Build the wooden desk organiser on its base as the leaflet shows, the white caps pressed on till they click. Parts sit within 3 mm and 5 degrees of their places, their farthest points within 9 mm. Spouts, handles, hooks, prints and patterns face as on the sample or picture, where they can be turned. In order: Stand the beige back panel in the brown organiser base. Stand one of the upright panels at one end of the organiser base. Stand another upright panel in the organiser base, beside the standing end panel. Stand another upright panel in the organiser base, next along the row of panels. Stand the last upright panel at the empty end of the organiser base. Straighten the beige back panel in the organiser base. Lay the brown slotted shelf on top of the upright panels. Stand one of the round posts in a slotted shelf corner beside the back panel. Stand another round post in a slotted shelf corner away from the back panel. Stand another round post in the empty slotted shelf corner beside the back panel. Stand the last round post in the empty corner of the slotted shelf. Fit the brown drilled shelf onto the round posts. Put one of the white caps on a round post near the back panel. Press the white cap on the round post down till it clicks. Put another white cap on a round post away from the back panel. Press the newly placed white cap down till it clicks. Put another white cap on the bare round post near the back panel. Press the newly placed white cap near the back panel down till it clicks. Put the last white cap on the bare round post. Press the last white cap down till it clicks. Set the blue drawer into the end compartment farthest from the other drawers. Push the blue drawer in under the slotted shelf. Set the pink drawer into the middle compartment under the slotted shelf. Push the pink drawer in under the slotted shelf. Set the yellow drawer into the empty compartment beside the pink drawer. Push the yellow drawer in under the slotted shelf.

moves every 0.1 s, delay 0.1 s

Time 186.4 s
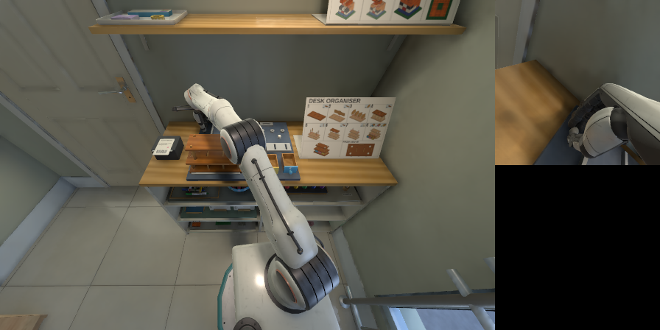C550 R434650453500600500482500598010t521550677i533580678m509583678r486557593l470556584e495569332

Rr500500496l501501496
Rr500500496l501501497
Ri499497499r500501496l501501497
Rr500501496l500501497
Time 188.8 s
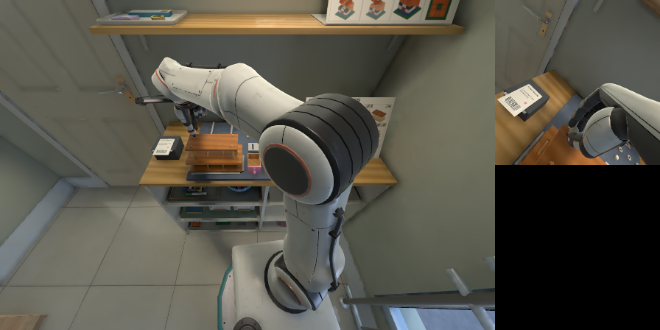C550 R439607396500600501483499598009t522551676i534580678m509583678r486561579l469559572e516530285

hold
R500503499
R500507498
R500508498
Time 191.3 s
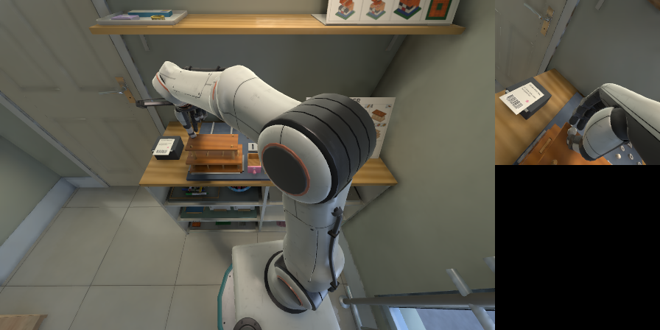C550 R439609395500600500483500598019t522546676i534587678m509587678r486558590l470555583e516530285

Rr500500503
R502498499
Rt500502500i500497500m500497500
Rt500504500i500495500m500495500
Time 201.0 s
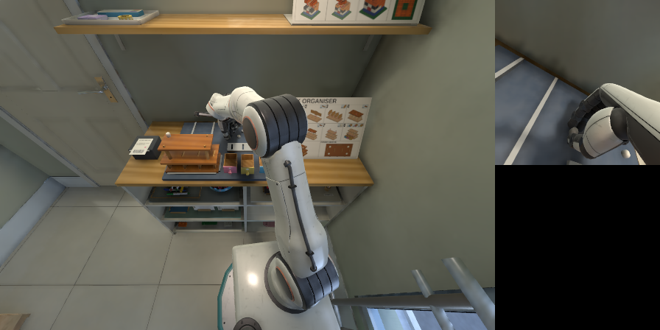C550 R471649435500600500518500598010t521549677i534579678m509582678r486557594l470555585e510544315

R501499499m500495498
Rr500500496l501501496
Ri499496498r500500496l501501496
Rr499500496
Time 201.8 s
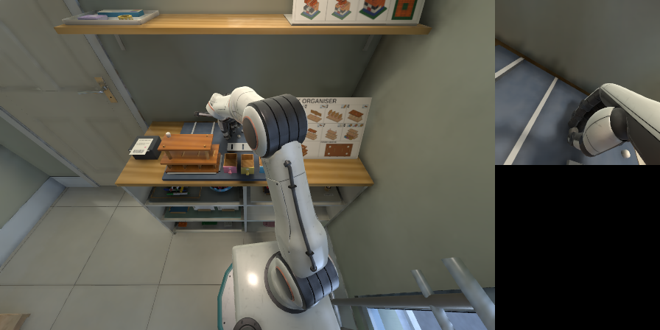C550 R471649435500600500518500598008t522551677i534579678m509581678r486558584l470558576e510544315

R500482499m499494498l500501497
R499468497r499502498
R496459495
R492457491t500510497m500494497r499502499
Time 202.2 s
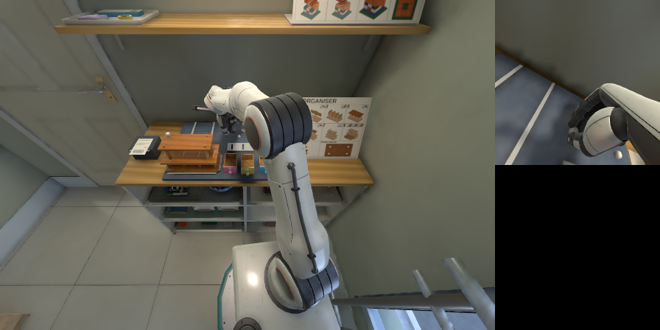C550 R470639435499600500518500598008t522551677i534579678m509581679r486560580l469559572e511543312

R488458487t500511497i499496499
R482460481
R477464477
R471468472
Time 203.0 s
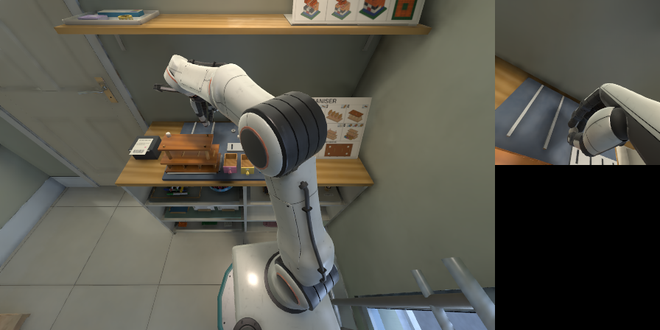C550 R448611414499600501518499598008t521551677i534579678m509582678r485561580l469559572e509535298

R460489460
R459490460
R460491461
R460492461
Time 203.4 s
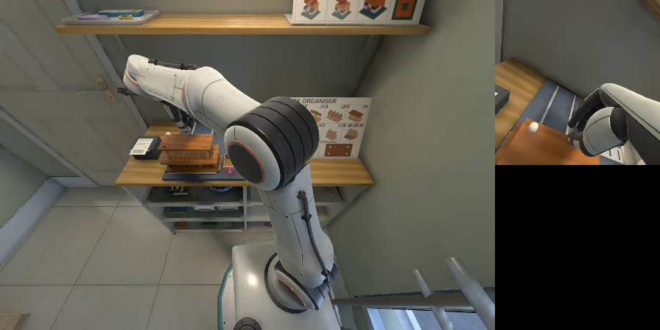C550 R430606397500600501518499598008t521551677i534579678m509582678r485561580l469559572e505535293

R461492461
R465497465
R472502472
R483509483
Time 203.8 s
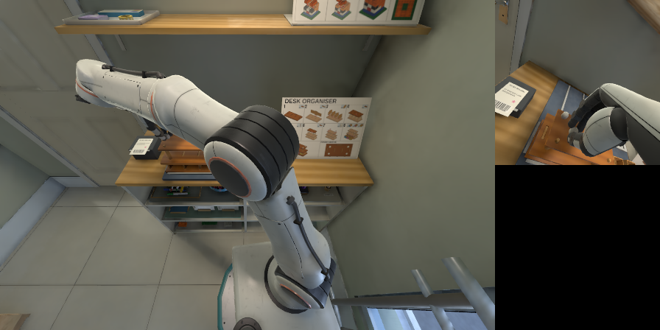C550 R414604382500600501518499598008t521551677i534579678m509582678r485561580l469559572e499536289

R494511492
R499508498
R501502500500500500500
hold
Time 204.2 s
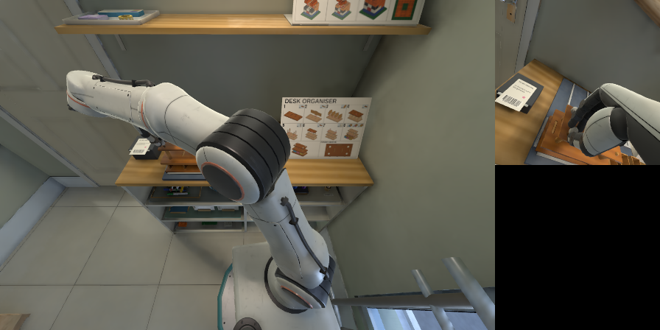C550 R410607379500600500518500598008t521551677i534579678m509582678r485561580l469559572e497537289

R501499499
R501500499
R501503500
R501507500
R501508500
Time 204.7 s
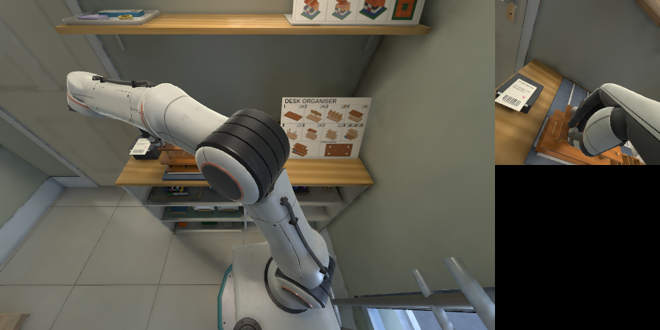C550 R410608379500600500518500598008t521551677i534579678m509582678r485561580l469559572e496537289

R501507500
hold
hold
hold
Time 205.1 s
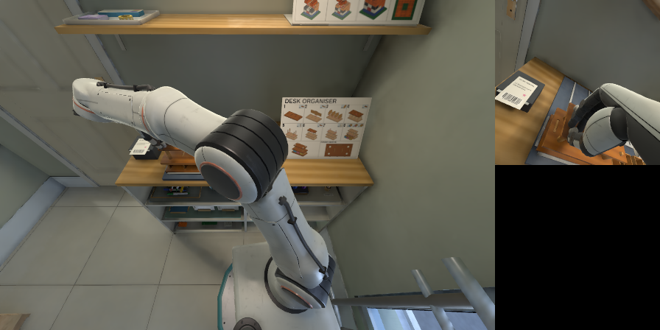C550 R410611379500600500518500598008t521551677i534579678m509582678r485561580l469559572e496537289

R501499499
Rt500508497i499497499m500495498
Rt500503499i500499499m500498499
Rt500499500i500501500m500501500
Rt500499500i500502500
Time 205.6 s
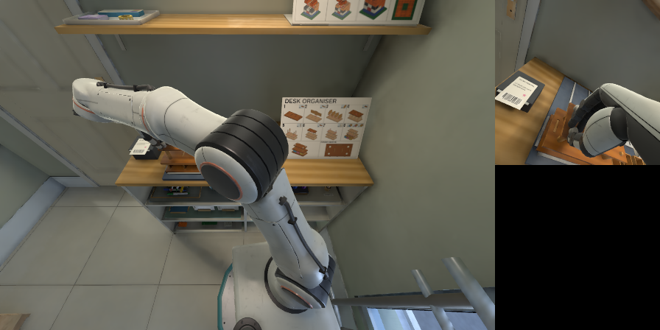C550 R410611379500600500518500598009t521550677i534579678m509582679r485561580l469559572e496537289

Rt500498500i500502500m500502500
Rt500498500i500503500m500502500
Rt500495500i500506500m500506500r500499502l500499502
Rt500497499m500504499r501496504
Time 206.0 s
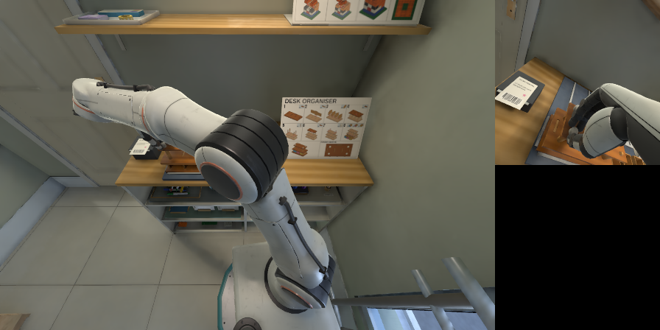C550 R410611379500600500518500598013t521548677i534582678m509584679r485561580l469559572e496537289

Rm500502499r500497509l501497507
Rr500500506l501498505
Rr500500505l502497505
R502496499r500500503l501498504
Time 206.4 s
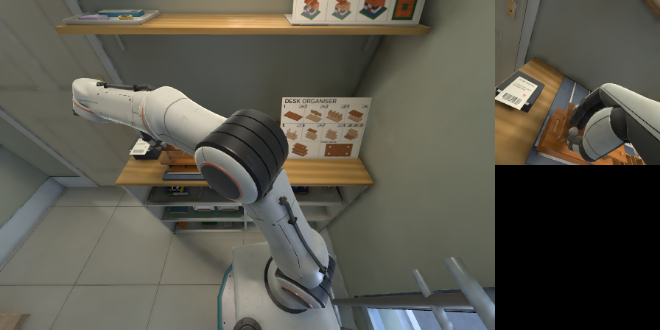C550 R410611379500600500518500598021t521545676i534587678m509588678r486557587l469556578e496537289

R502493498r500500503
R501491498r500500503l500500502
R501493498m500499500r500500503l500501502
R501495499
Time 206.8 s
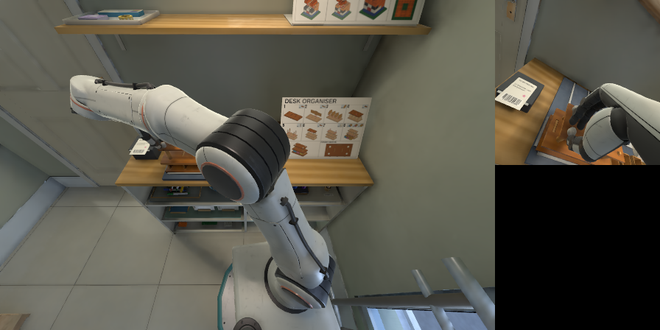C550 R410609378500600500518500598021t521545676i534587678m509588678r486557591l470554582e497537289

Rl500501502
hold
Rt500501500i500498500m500498500
Rt500503500i500496500m500495500l501500500
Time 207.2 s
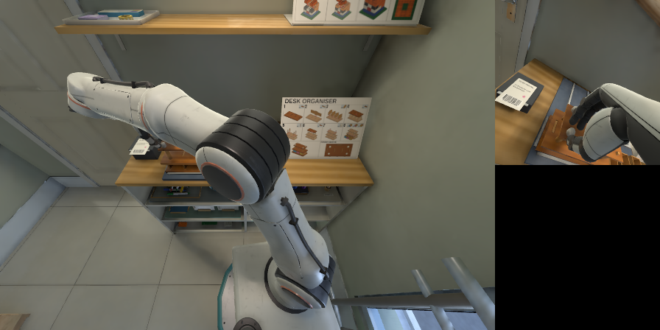C550 R410608378500600500518500598020t521545676i534587678m509587678r486557593l469555585e497537289

Ri500496500
Rt500503500i500496500m500495500
Rt500503500i500496500m500495500
Rt500503501i500496500m500495500
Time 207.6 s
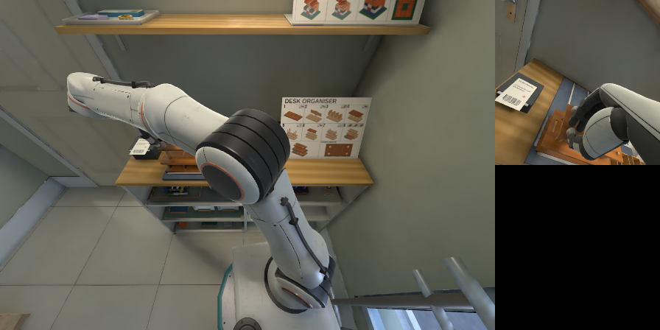C550 R410608378500600500518500598011t522549676i534582678m509581678r486557593l470555584e497537289

Rt500503501i500495500m500495500
Rt500504500i500495500m500501500
Rt500506500i500495500
Rt500505500
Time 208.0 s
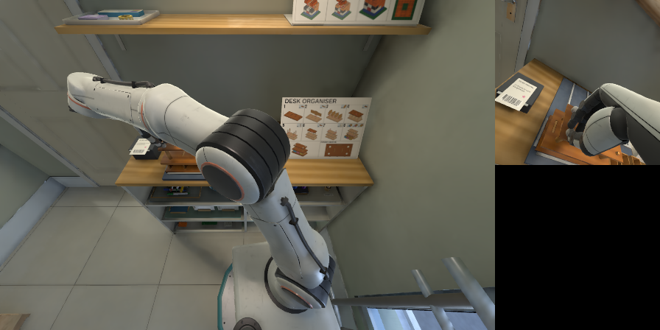C550 R410608378500600500518500598002t522553677i534576678m509578678r486557593l470555584e497537289

R502500499t500505500
R502504499t500503499i499498499m500497499
R502509499t501511496i498494498m500493498r500500497l500500498
R502512498t501512496i498493498m500493498r500500496l501500496
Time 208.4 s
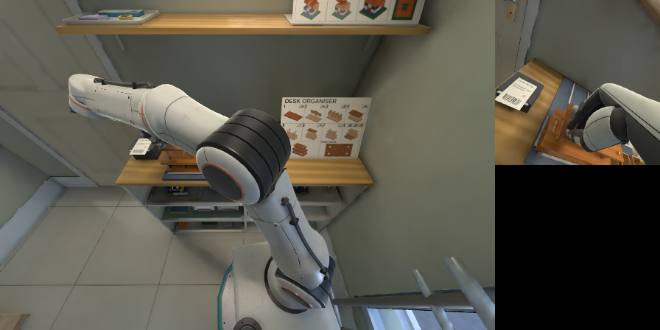C550 R410609378500600501518499598000t522558677i534573678m509578678r486557593l470555584e497537289

R502516497t500507498i499496499m500496499r500500496
R502516498t500505498i499497499m500497499r500501497l500501497
R502515498l500501499
hold
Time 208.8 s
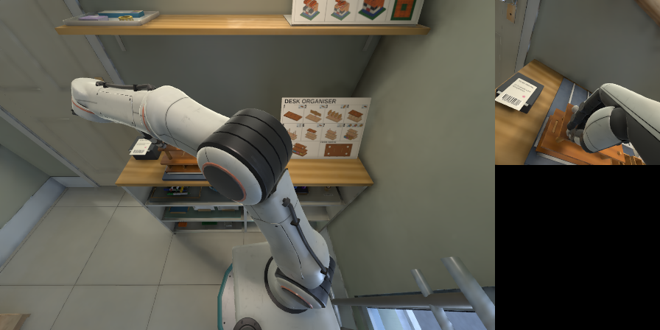C550 R410610379499600502518498598000t522557676i534572678m509577678r486558588l470556580e497537289

hold
R501511498t500507498i499497499m500496499
R501507499t500508498i499496499r500500499l500500499
R500503499t500509497m500495498r500500498l500500498
R500499499i499496498
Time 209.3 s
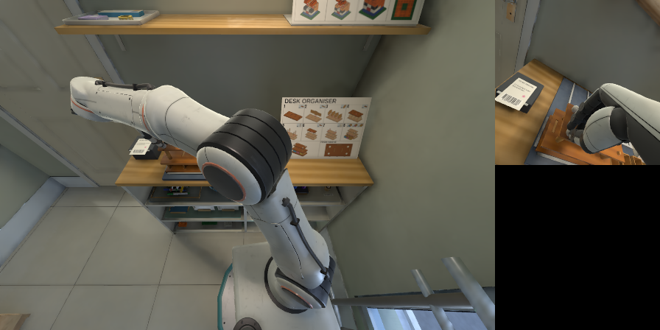C550 R410609378499600501518499598000t522558676i534572678m509577678r486558588l470557579e497537289

R501492500t500504498i499501499m500499498r499500500l501500500
R503484501t500494500i501508500m500505499r500500503l500500502
R512479508t500487501i501512500m500511501
R523480516500501500500t500487501i500512500m500510501r500500503l500500502
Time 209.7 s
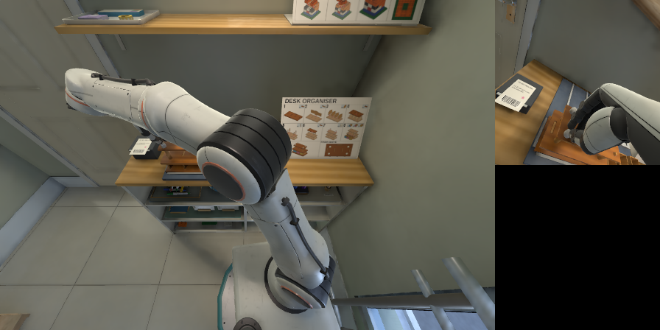C550 R411605379500600500518500598001t521556675i534577678m509580677r486558588l469557580e497537289

R535489526500503500500t500492501r500500503l500500502
R543500532500503500500r500500503l500500502
R547509534500503500500r500500503l500500502
R547511534500503500500r500499502l501500502
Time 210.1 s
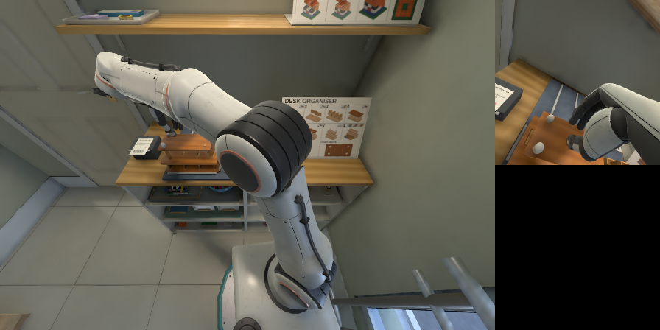C550 R427602391500600500521500598020t521546676i534587678m509587677r486558592l469556582e503535290

R546513534500503500500
R546512534501503500500l501499501
R546513534501504500500
R546514534501504500500l500499501
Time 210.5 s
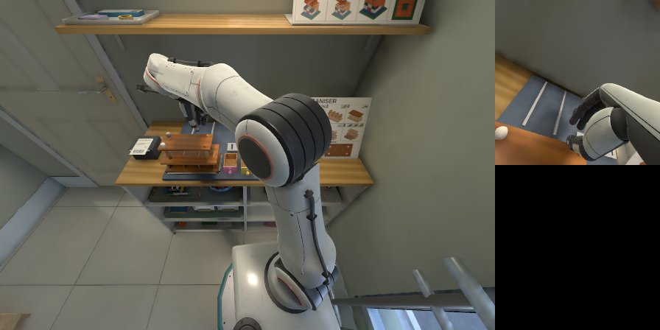C550 R447608406500600499526501597020t521545677i534587678m509587677r486557594l470556584e509534293

R546516534501503500500
R544517532501503500500
R543520531501503499500
R540523529501503499500
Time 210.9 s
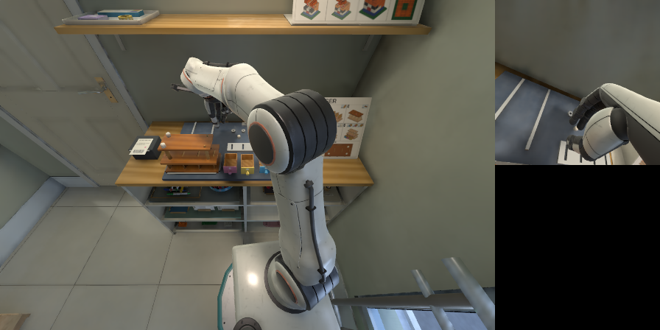C550 R467616421499600499530501595020t521545677i534587678m509587677r486557594l470555585e513535299

R534522524
R526521519501502500500
R520521515
R517524512501502500500
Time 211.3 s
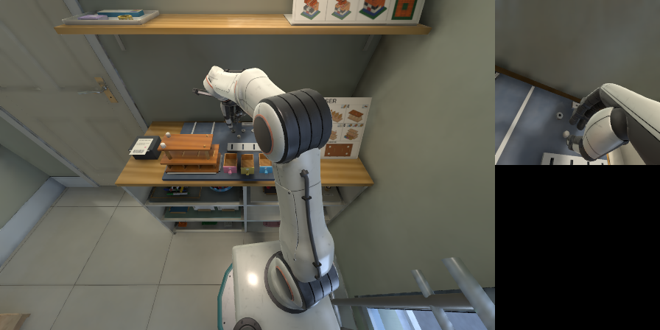C550 R480626431499600499533501594020t521545677i534587678m509587677r486557594l470555585e514538305

R514527509
R510528506
R506524503
R503518501
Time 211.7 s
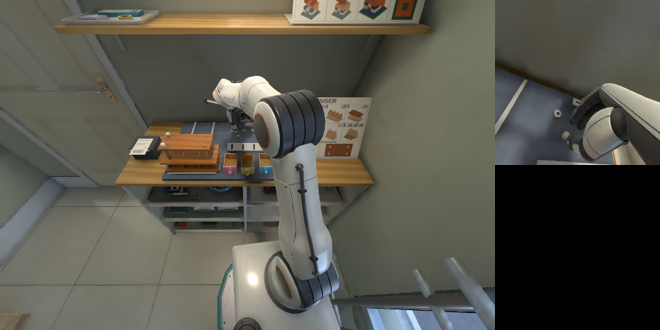C550 R486638435500600499534501594020t521545677i534587678m509587677r486557594l470555585e515540310

R501509500
hold
hold
hold
R501506499
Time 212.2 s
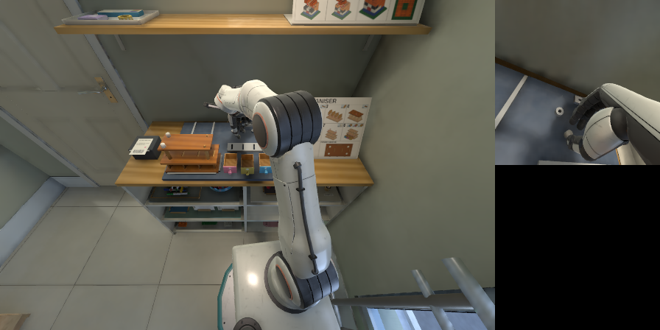C550 R486642435500600500535500594020t521545677i534587678m509587677r486557594l470555585e514541312

R502514499
R502518499
R502515499501501500500
R501507499
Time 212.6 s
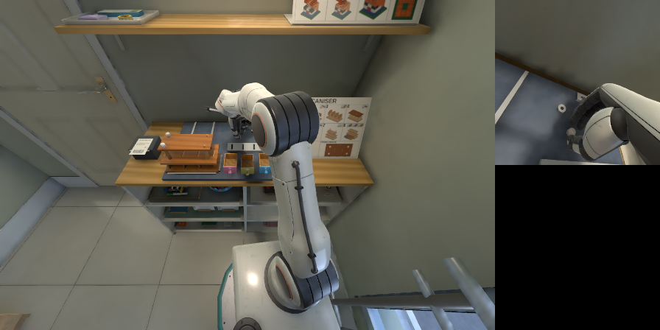C550 R486647435500600499534501594020t521545677i534587678m509587677r486557594l470555585e514543314

hold
hold
Rt500503500i500499500m500498500
Rt500505500i500497500m500496500
Rt500505500
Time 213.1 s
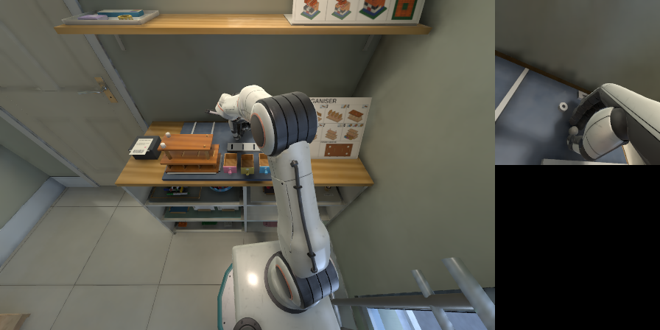C550 R486649435500600500535500594019t521546677i534587678m509587677r486557594l470555585e513543314

Rt500505500i500496500m500496500
Rt500504500i500496500m500496500
Rt500499500i500496500m500501500
Rt500503499i499500500m500499499
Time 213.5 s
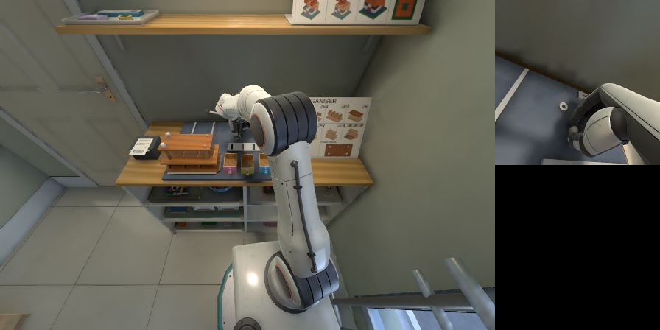C550 R486649435500600500535500594011t522550677i534583678m509583678r486557594l470555585e513543314

Rt500508497i499499499m500497498r500501497l501501498
Rt501509497r500500496l501501496
Ri500498499r500500496
Rt500506499i500497499r500500496l501501496
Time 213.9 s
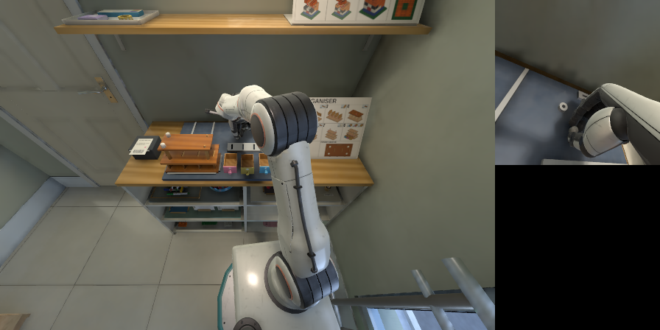C550 R486649435500600500535500594010t522552676i533583678m509583678r486557591l470556583e513543314

Rr500500496l501501497
Rr500500496l500501497
R501498500r499501496l500500497
R501491500r499501496l500501497
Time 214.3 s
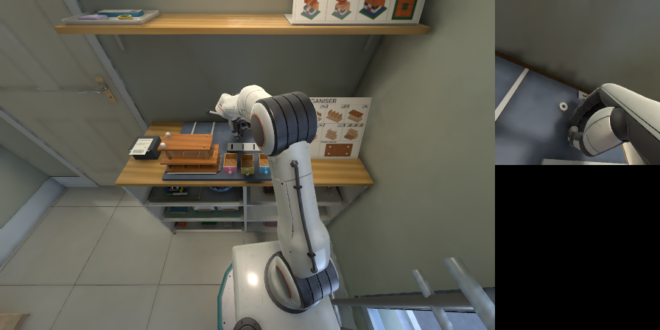C550 R486649435500600500535500594010t522552677i534583678m509583678r486557586l470557578e513543314

R500482499
R499468496t500507498i499496499m499496499r500501497l500501497
R496457493t500508498l500501497
R492454489t500508497r500502498
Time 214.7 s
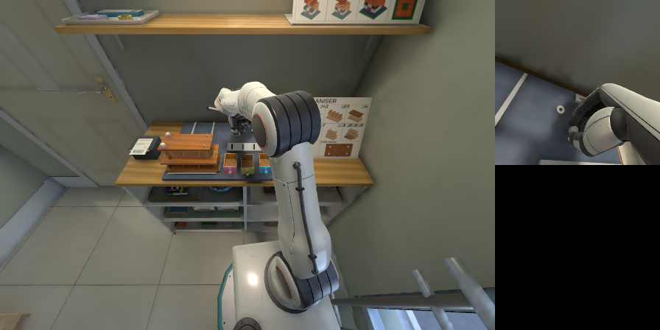C550 R486642435500600501535500594010t522552677i534583678m509583678r486558582l469558575e514541311

R487456484t501509497m500495498
R481459475i499496499r499502499
R476462468r499502499
R470467462t500503500
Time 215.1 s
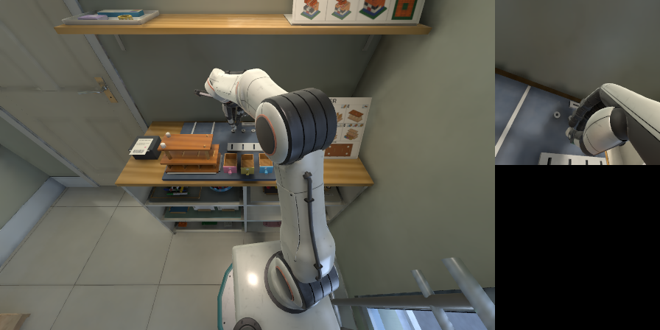C550 R480623428500600501535499594000t522559674i533580677m509579676r486560580l469559573e515536302

R467475458t500502500r500501499
R465479455t499496503i501499502m500499502r500496514l501496512
R465482456t499497502i501499501
R468485459t499499502i501497501m500498502r500498511
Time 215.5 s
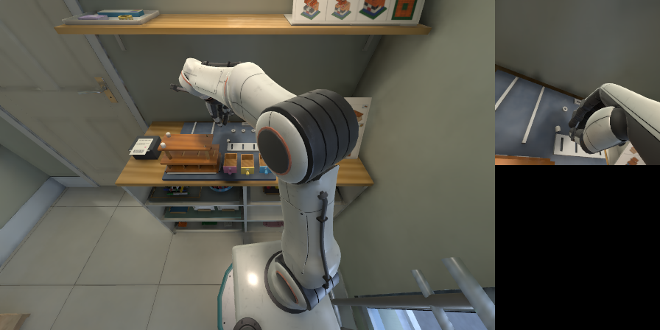C550 R466611411500600502535499594000t522560675i533579678m509578677r486559583l469558575e516532291

R473489466i500495500m500496500
R486494481t500503499i500498499m500499499
Rt500508497i499495498m500496498r500501497l501501497
Rt501511496i499495498m500495498r500500496l501501496
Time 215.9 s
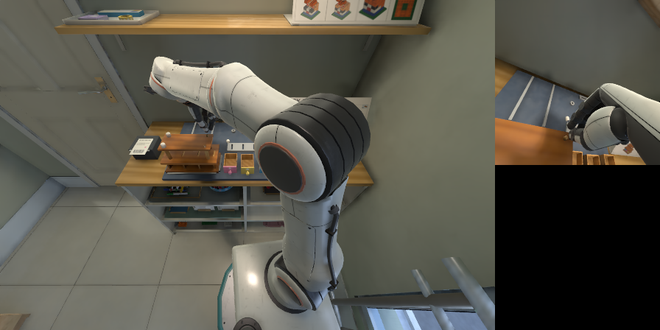C550 R455606397500600501535499594000t522559677i534575678m509575678r486557594l470555584e515530286

R501499499500500500500m500496499r500500497l501501497
Rt501503499i500503501m500495497r500500498l501500499
Rt500482504i500524505m498485482r500500499
Rt497450505i495552504m498480458r500500501l501500501
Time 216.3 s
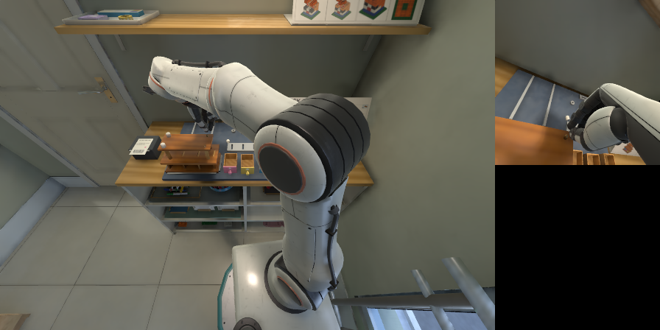C550 R454606397500600501535499594000t522561676i534575678m509574677r486557590l470556581e515530286

Rt496443502i491562498m499489442r500500503l500500502
Rt501448496i490545494m501502454l500500503
Rt502468494i492524494m502505477r500500503
Rt502482496l500499502
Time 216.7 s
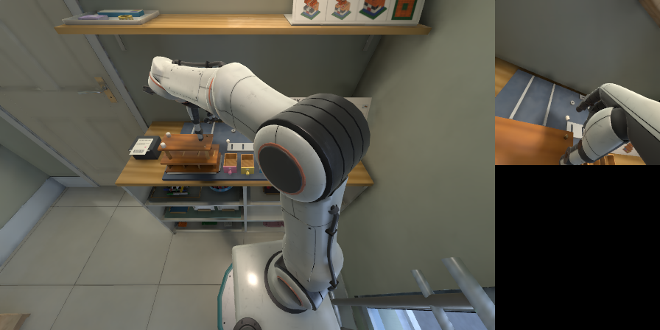C550 R454606397500600501535499594075t519502679i526639679m508558616r486557592l470556583e515530286

Rm501502495
Rt500504501i499499501
R503495501500502500500t500511501i500493502
R504491504500504500500t500513501i500489502
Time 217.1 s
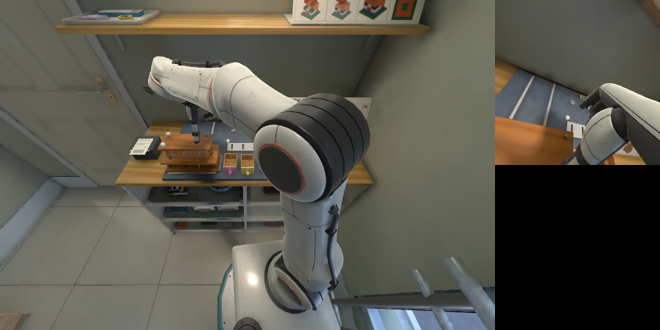C550 R454606397500600501535499594097t521486676i521648676m509561606r486557594l470555585e515530286

R509494513500510500500t500512500i500489501
R516501523500518500500t500511500i500488500
R520507529499524500500t500512500i500490500
R521510533500526500500t500512500i500489500
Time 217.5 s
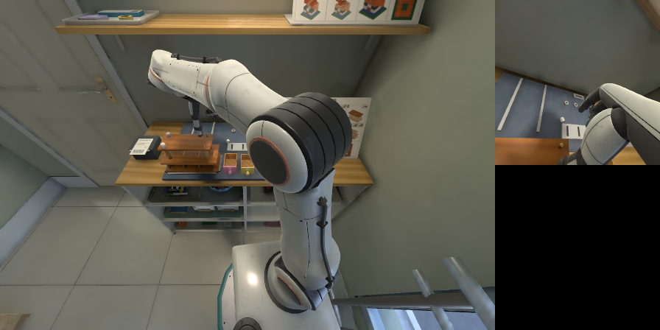C550 R458604403500600501550499587073t522503677i522633678m509562606r486557594l470555585e512532291

R521516532500525500500t500511500i500489500
R520521529500523500500t500510500i500490500
R515525522500519499500t500509496i500489497
R511527516500514499500t500508490i500489490
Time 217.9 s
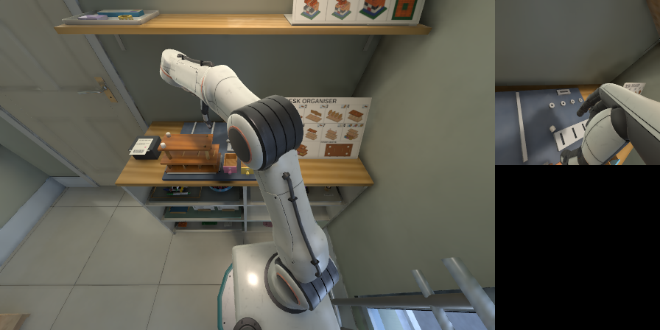C550 R467611416499600500578500562052t522517677i522619678m509562606r486557594l470555585e504542307

R508526510500509500500t501509482i501488482
R507523507501506500500t500505487i502489482
R504520505501504500500t501503491i502490489
R503521503500503500500t501507494i501490496
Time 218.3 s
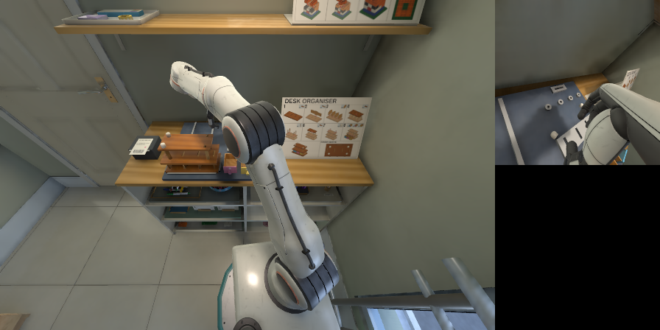C550 R471623422500600500587500548031t523529660i523602660m509562606r486557594l470555585e500548315

R503522502500502500500t502512495i501494499
R503522502500502500500t499500500i500499500
R503521501500502500500t500499499i500498499m500500497r500500498l500501498
R502521501i500498500m500501500r499500500l500501500
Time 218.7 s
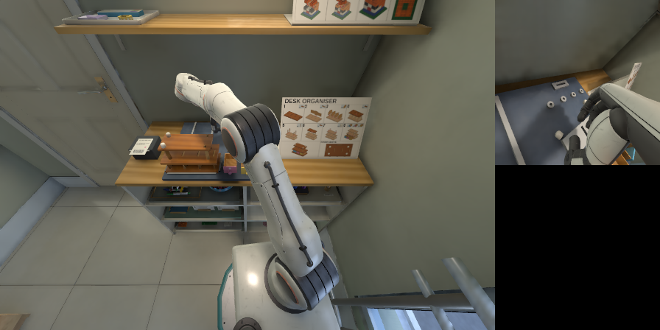C550 R471633423500600499589500545019t524537655i524594656m509562606r486557594l470555585e499552318

R502522500501501500500t501506499m500500501r500500501
R502522500t501504499m500500501r500500501l501500501
R501519500t501505499i501497499m500500497r500500497l501500498
R501515500t500503500i500499500m500501500r500500499l500499500
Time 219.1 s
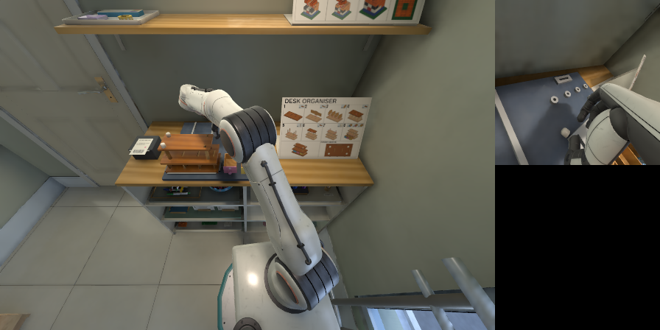C550 R472643424500600500590500543017t524538655i524592656m509562605r486557594l470556585e498554320

R501509499t500501500i500499500m500500501
Rt500499501i500501501r500500502l500500501
Rt500501500i500501500
hold
